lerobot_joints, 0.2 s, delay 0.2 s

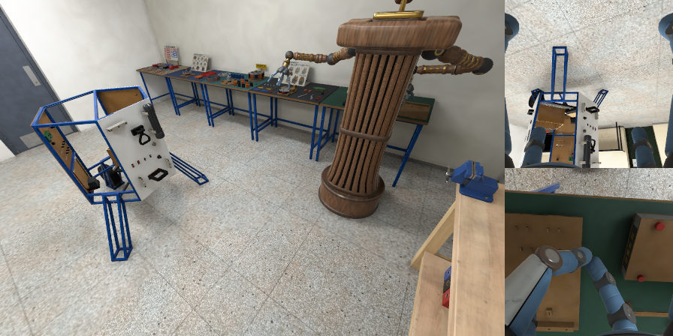R joints 55 74 -115 131 61 -82 37, 458 -173 937, 0 0 -100, 71 70 0, 0, tips 0 -9 178, 131 0 169, 0 8 178, -131 0 169. L joints 31 69 82 92 -83 -77 -10, 142 919 1073, -40 20 -89, 26 -91 -32, 195, tips 0 110 179, 110 0 179, 0 -110 179, -110 0 179. Torso joints 460. Base. Camera -1871 -160 1759, 63 48 -61, 56 -83 -7
{"right_j1.pos": 55.1, "right_j2.pos": 74.1, "right_j3.pos": -115.5, "right_j4.pos": 131.1, "right_j5.pos": 61.0, "right_j6.pos": -82.4, "right_j7.pos": 36.9, "right_grip.pos": 0, "right_thumb_x.pos": 0.0, "right_thumb_y.pos": -8.5, "right_thumb_z.pos": 178.3, "right_index_x.pos": 131.4, "right_index_y.pos": 0.3, "right_index_z.pos": 168.6, "right_middle_x.pos": 0.1, "right_middle_y.pos": 7.9, "right_middle_z.pos": 178.4, "right_ring_x.pos": -131.2, "right_ring_y.pos": 0.0, "right_ring_z.pos": 168.5, "left_j1.pos": 31.1, "left_j2.pos": 68.6, "left_j3.pos": 81.7, "left_j4.pos": 92.3, "left_j5.pos": -83.0, "left_j6.pos": -76.8, "left_j7.pos": -10.4, "left_grip.pos": 100, "left_thumb_x.pos": 0.0, "left_thumb_y.pos": 109.8, "left_thumb_z.pos": 178.8, "left_index_x.pos": 109.8, "left_index_y.pos": 0.0, "left_index_z.pos": 178.8, "left_middle_x.pos": 0.0, "left_middle_y.pos": -109.8, "left_middle_z.pos": 178.8, "left_ring_x.pos": -109.8, "left_ring_y.pos": 0.0, "left_ring_z.pos": 178.8, "t1.pos": 459.8, "forward.pos": 0.0, "left.pos": 0.0, "turn_left.pos": 0.0}

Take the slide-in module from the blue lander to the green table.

{"right_j1.pos": 55.1, "right_j2.pos": 74.1, "right_j3.pos": -115.5, "right_j4.pos": 131.2, "right_j5.pos": 60.9, "right_j6.pos": -82.5, "right_j7.pos": 37.0, "right_grip.pos": 0, "right_thumb_x.pos": 0.0, "right_thumb_y.pos": -6.4, "right_thumb_z.pos": 177.4, "right_index_x.pos": 131.5, "right_index_y.pos": 0.3, "right_index_z.pos": 168.5, "right_middle_x.pos": 0.1, "right_middle_y.pos": 4.4, "right_middle_z.pos": 176.7, "right_ring_x.pos": -131.2, "right_ring_y.pos": 0.0, "right_ring_z.pos": 168.5, "left_j1.pos": 31.1, "left_j2.pos": 68.7, "left_j3.pos": 81.8, "left_j4.pos": 92.4, "left_j5.pos": -82.9, "left_j6.pos": -76.8, "left_j7.pos": -10.6, "left_grip.pos": 100, "left_thumb_x.pos": 0.0, "left_thumb_y.pos": 109.8, "left_thumb_z.pos": 178.8, "left_index_x.pos": 109.8, "left_index_y.pos": 0.0, "left_index_z.pos": 178.8, "left_middle_x.pos": 0.0, "left_middle_y.pos": -109.8, "left_middle_z.pos": 178.8, "left_ring_x.pos": -109.9, "left_ring_y.pos": 0.0, "left_ring_z.pos": 178.8, "t1.pos": 459.8, "forward.pos": -77.7, "left.pos": 56.0, "turn_left.pos": 6.3}
